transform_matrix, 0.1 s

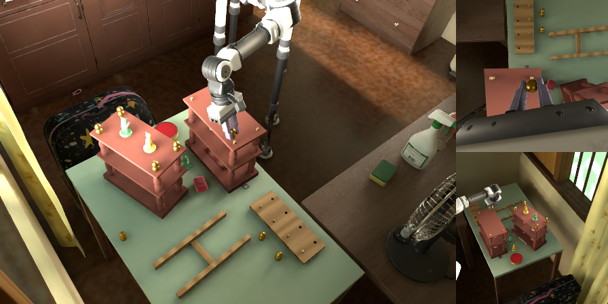R 908 101 295, 15 30 -94, 91 -42 1, 21. Base. Camera 1736 261 1276, -60 -12 -79, -26 96 5
matrix: 0.395 0.907 0.146 0.908 0.857 -0.421 0.297 0.101 0.331 0.009 -0.944 0.295; gripper: 0.021
base: 0.000 0.000 0.000

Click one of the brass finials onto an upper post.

matrix: 0.397 0.906 0.147 0.910 0.857 -0.423 0.295 0.106 0.330 0.009 -0.944 0.293; gripper: 0.000
